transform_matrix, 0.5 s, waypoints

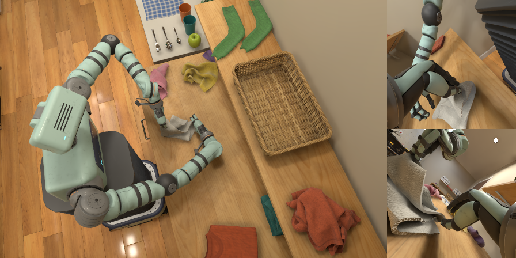R 517 107 846, -12 66 -74, -13 73 67, 26, tips 13 20 104, 17 59 105, 4 59 105. L 363 115 889, 1 -8 -100, -17 98 -8, 0, tips 14 -27 105, 18 -40 105, 4 -39 105. Base. Camera 399 -444 2130, 8 37 -93, 96 -28 -4
right matrix: -0.985 -0.129 -0.118 0.517 -0.175 0.731 0.660 0.107 0.001 0.670 -0.742 0.846; gripper: 0.026; thumb: 0.013 0.020 0.104; index: 0.017 0.059 0.105; middle: 0.004 0.059 0.105
left matrix: -0.985 -0.172 0.012 0.363 -0.172 0.982 -0.083 0.115 0.002 -0.084 -0.996 0.889; gripper: 0.000; thumb: 0.014 -0.027 0.105; index: 0.018 -0.040 0.105; middle: 0.004 -0.039 0.105
base: 0.000 0.000 0.000

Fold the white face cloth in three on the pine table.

right matrix: -0.997 -0.052 -0.054 0.514 -0.075 0.737 0.672 0.122 0.005 0.674 -0.739 0.829; index: 0.017 0.059 0.106; middle: 0.004 0.058 0.106
left matrix: -0.985 -0.171 0.012 0.362 -0.172 0.982 -0.082 0.114 0.002 -0.082 -0.997 0.889; thumb: 0.015 -0.055 0.093; index: 0.015 -0.023 0.096; middle: 0.004 -0.030 0.100
